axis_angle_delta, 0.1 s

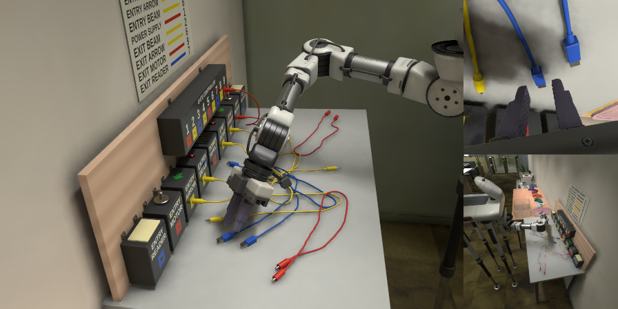R 739 284 43, 39 38 -84, -70 71 0, 28. Base. Camera 516 1052 643, 24 -85 -47, -97 -23 -8

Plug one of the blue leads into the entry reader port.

position: 0.3 0.2 -0.7; rotation: -0.72 0.70 0.00 0.5
base: 0.0 0.0 0.0
